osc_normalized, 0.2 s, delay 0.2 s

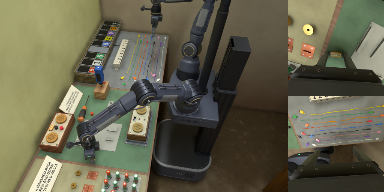R 323 -306 1093, 0 0 -100, 0 -100 0, 110. L 516 548 836, 0 0 -100, 31 -95 0, 50. Base. Camera 177 1069 1890, 10 -68 -72, -99 -17 2

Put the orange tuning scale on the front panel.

[0.000, 0.000, 0.000, 0.000, 0.000, 0.000, -1.00, 0.000, 0.000, 0.005, 0.000, 0.000, 0.000, 0.54, 0.000, 0.000, 0.000]
